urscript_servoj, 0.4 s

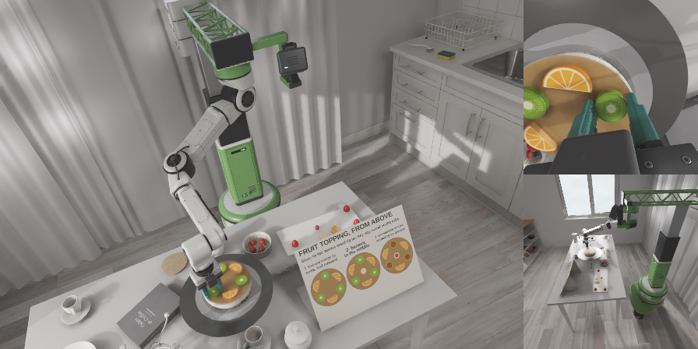R joints 66 72 -102 75 76 -75 -2, 834 -332 139, -1 0 -100, 26 -96 -1, 40. Torso joints 558. Base. Camera 1663 -257 1199, -78 17 -60, 32 93 -16
servoj([1.1530, 1.2628, -1.7748, 1.3176, 1.3193, -1.3143, -0.0367])
rq_move(146)
set_torso([0.558])
set_base([0.000, 0.000, 0.0000])

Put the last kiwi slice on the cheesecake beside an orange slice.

servoj([1.1563, 1.2531, -1.7782, 1.3168, 1.3077, -1.3017, -0.0354])
rq_move(108)
set_base([0.000, 0.000, 0.0001])
